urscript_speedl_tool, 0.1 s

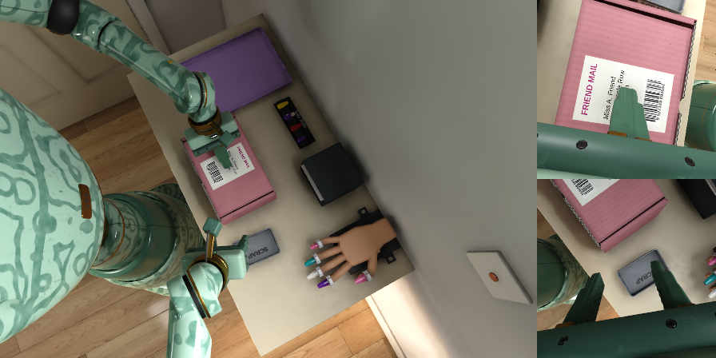R -86 730 24, 13 90 41, 98 -17 6, 58. L -106 802 217, 21 87 -45, -89 -1 -45, 0. Base. Camera 897, 0 98 21, 100 0 0

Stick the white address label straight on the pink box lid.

speedl(in_tool([-0.024, 0.014, -0.033, 0.31, 0.00, 0.50]), a=5) # right
rq_move(120) # right
speedl(in_tool([0.011, 0.031, -0.028, 0.00, 0.00, 0.00]), a=5) # left
rq_move(255) # left
set_base([0.000, 0.000, 0.00])
